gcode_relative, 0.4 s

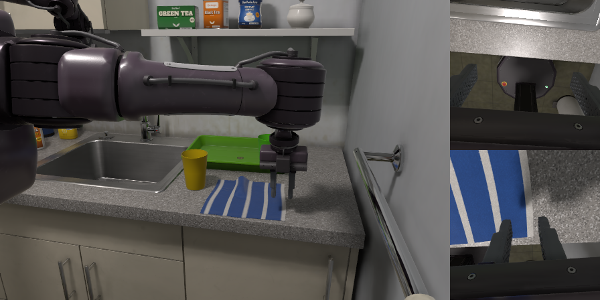R 484 -493 59, 7 -1 -100, 5 -100 2, 30. L 497 52 254, 0 0 -100, 0 -100 0, 110. Camera -291 -530 441, 92 22 -33, 23 -97 0

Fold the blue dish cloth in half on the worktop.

T1 G91 G1 X-21.7 Y-8.0 Z-33.7 A0.5 B2.9 C1.5 S30.2
